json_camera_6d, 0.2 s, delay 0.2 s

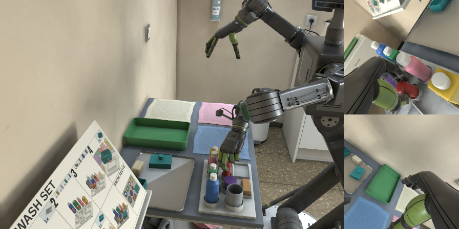R 203 -235 1248, -1 88 47, -99 -9 15, 96, tips 15 -12 123, 21 106 124, 4 106 125, -13 107 122, -28 104 102. L 211 194 1204, 3 93 37, 60 -32 74, 22, tips 14 -27 124, 24 -64 125, 6 -64 125, -10 -43 56, -22 -42 51. Base. Camera 818, 1 -88 -47
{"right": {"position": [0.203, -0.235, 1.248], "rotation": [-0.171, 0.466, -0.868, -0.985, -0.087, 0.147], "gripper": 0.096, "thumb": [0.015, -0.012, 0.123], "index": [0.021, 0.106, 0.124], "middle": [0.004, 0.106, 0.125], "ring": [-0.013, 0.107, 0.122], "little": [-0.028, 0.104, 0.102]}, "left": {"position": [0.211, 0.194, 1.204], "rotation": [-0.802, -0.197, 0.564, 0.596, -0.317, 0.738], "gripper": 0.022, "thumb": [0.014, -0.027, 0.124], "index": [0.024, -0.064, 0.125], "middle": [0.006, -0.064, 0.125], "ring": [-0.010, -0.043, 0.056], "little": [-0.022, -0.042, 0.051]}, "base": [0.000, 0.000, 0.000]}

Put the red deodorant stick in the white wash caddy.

{"right": {"position": [0.203, -0.235, 1.248], "rotation": [-0.171, 0.467, -0.868, -0.985, -0.087, 0.147], "gripper": 0.096, "thumb": [0.015, -0.012, 0.123], "index": [0.021, 0.106, 0.124], "middle": [0.004, 0.106, 0.125], "ring": [-0.013, 0.107, 0.122], "little": [-0.028, 0.104, 0.102]}, "left": {"position": [0.211, 0.194, 1.203], "rotation": [-0.802, -0.197, 0.564, 0.596, -0.317, 0.738], "gripper": 0.037, "thumb": [0.014, -0.021, 0.124], "index": [0.024, -0.073, 0.125], "middle": [0.006, -0.072, 0.125], "ring": [-0.010, -0.040, 0.059], "little": [-0.021, -0.039, 0.054]}, "base": [0.000, 0.000, 0.000]}
